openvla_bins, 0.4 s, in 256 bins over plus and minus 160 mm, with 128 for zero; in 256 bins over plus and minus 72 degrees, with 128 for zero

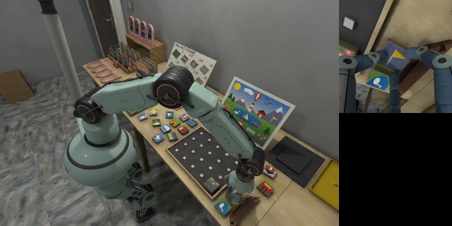R 279 336 745, 4 73 69, 61 52 -59, 42, tips 0 -26 145, 27 13 147, -28 13 146. Base. Camera 805, -4 -73 -69

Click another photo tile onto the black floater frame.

127 115 116 128 128 128 50 128 128 128 128 128 128 128 128 128 128 128 128
